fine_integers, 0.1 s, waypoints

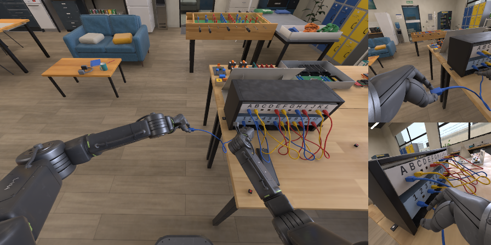R 615 -296 104, 81 12 -58, 15 -99 0, 12, tips 13 22 105, 13 56 105, 6 36 62, -9 33 55, -18 33 50. L 538 -21 197, 2 -59 -81, -100 -3 0, 3, tips 13 -27 104, 13 -48 106, 6 -38 53, -8 -36 47, -18 -35 43. Base. Head 0 48. Camera 133 0 690, 67 0 -75, 0 -100 0
61516,-29591,10365,-27218,-2023,-14077,1198,1305,2192,10451,1274,5650,10498,558,3649,6220,-861,3341,5524,-1811,3293,4993,53823,-2081,19722,18984,-18349,6158,336,1310,-2723,10448,1343,-4813,10589,578,-3825,5260,-820,-3616,4706,-1840,-3518,4257,0,0,0,-5,8394

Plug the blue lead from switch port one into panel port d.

60410,-26826,12567,-27129,-2124,-14128,1691,1305,1892,10451,1274,6050,10498,555,3658,6239,-871,3416,5487,-1765,3299,4921,53835,-2098,19715,18981,-18346,6166,0,1532,-4529,9830,1615,-3093,9879,577,-3824,5245,-830,-3591,4695,-1786,-3423,4350,11,7,4,-10,8394
